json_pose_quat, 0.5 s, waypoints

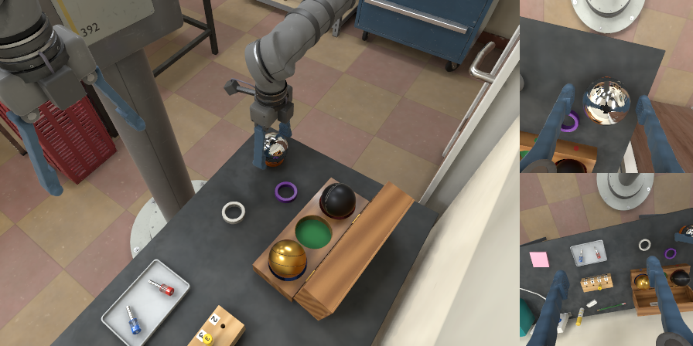R 400 -192 341, 0 0 -100, -13 99 0, 124. L 393 150 47, 0 0 -100, -22 97 0, 100. Camera 793 -229 724, -44 37 -82, 68 73 -4
{"right": {"position": [0.400, -0.192, 0.341], "rotation": [0.000, 0.066, -0.998, 0.000], "gripper": 0.124}, "left": {"position": [0.393, 0.150, 0.047], "rotation": [0.002, -0.113, 0.994, 0.000], "gripper": 0.100}}

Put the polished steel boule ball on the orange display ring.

{"left": {"position": [0.393, 0.150, 0.149], "rotation": [-0.002, -0.113, 0.994, -0.002], "gripper": 0.124}}
